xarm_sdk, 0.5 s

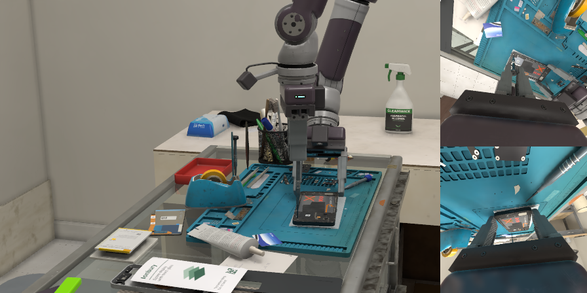R 402 74 25, -8 60 -80, -99 -14 0, 74. L 409 220 139, 0 -1 -100, 34 -94 1, 14. Base. Camera 121 1414 486, 33 -91 -26, -94 -33 -3
right.set_servo_cartesian([402.0, 74.5, 25.0, -179.8, 37.1, -81.8])
right.set_gripper_position(673)
left.set_servo_cartesian([409.4, 220.4, 139.2, 179.6, 0.1, 20.1])
left.set_gripper_position(124)
base.move(0.0, 0.0, 0.0)

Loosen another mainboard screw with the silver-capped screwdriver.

right.set_servo_cartesian([402.0, 74.4, 25.1, -179.8, 37.0, -81.8])
right.set_gripper_position(615)
left.set_servo_cartesian([409.4, 219.3, 135.8, 179.6, 0.1, 20.2])
left.set_gripper_position(0)
base.move(0.0, 0.1, 0.0)
